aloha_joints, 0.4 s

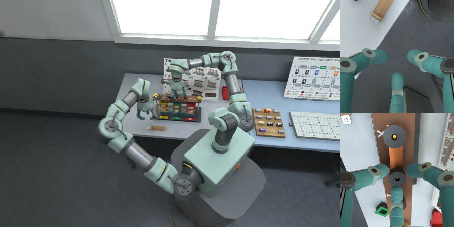R joints 112 40 -103 102 -108 106 -71, 490 -209 202, 0 0 -100, 12 -99 0, 30, tips 0 -23 147, 20 12 146, -21 11 147. L joints 121 18 -107 96 -92 98 -123, 472 51 250, 0 0 -100, -96 -27 0, 33, tips 0 25 147, 21 -12 147, -21 -12 146. Torso joints 317. Base. Camera -120 389 1175, 45 -39 -81, -69 -72 -3
[2.110, 0.319, -1.872, 1.674, -1.598, 1.706, -2.145, 0.23, 0.000, 0.025, 0.147, 0.021, -0.012, 0.147, -0.021, -0.012, 0.146, 1.950, 0.706, -1.806, 1.782, -1.879, 1.856, -1.242, 0.21, 0.000, -0.023, 0.147, 0.020, 0.012, 0.146, -0.021, 0.011, 0.147, 0.317, 0.000, 0.000, 0.000]

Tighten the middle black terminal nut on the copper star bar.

[2.110, 0.319, -1.872, 1.674, -1.598, 1.706, -2.145, 0.23, 0.000, 0.025, 0.146, 0.020, -0.013, 0.147, -0.022, -0.012, 0.146, 2.002, 0.692, -1.886, 1.779, -1.816, 1.784, -2.270, 0.16, 0.000, -0.018, 0.147, 0.016, 0.010, 0.146, -0.016, 0.009, 0.146, 0.317, 0.000, 0.000, 0.000]
